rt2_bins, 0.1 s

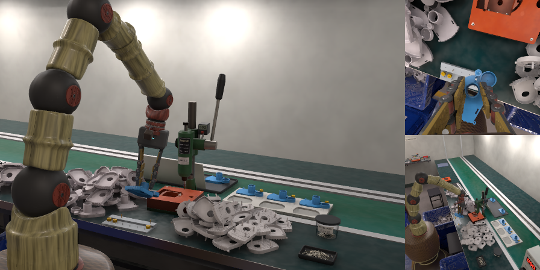R 511 24 142, -14 10 -99, 35 -93 -14, 28. Base. Camera -725 -763 596, 89 42 -20, 43 -90 3

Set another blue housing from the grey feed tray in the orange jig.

0 134 129 131 116 125 104 224 128 128 128
